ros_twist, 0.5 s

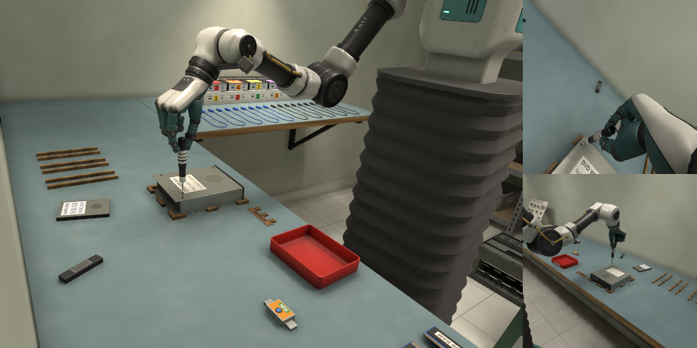R 581 -287 961, 3 4 -100, 99 13 3, 4, tips 15 33 124, 16 60 125, 7 44 67, -9 40 59, -20 38 54. Base. Camera 978 338 1226, -66 -64 -40, -72 68 9

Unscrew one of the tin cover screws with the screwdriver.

twist: {linear: {x: 0.008, y: 0.005, z: -0.001}, angular: {x: -0.01, y: -0.01, z: 1.64}}
gripper: {position: 0.000}
thumb: {thumb_x: 0.000, thumb_y: 0.000, thumb_z: 0.000}
index: {index_x: 0.000, index_y: 0.000, index_z: 0.000}
middle: {middle_x: 0.000, middle_y: 0.000, middle_z: 0.000}
ring: {ring_x: 0.000, ring_y: 0.000, ring_z: 0.000}
little: {little_x: 0.000, little_y: 0.000, little_z: 0.000}
cmd_vel: {linear: {x: 0.000, y: 0.000}, angular: {z: 0.000}}
